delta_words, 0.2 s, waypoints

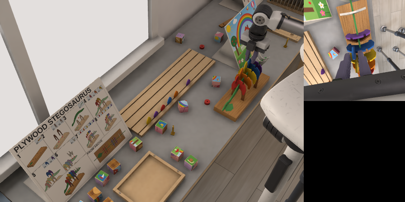R 413 1042 1144, 0 100 0, 78 0 -62, 18. Base. Camera 1232, -1 75 66, 100 1 0

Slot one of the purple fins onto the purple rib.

R left 4 up 21 away 2 tipaway 0 B500500500
